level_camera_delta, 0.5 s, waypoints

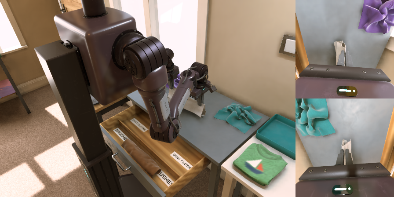R 208 710 889, 10 99 9, -78 13 -61, 5. L 73 710 1063, 11 99 8, 78 -14 61, 3. Base. Camera 1613, -6 59 80, 100 10 0

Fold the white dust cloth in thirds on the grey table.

R534540528495500505501 L533541526495501505501 B500500500
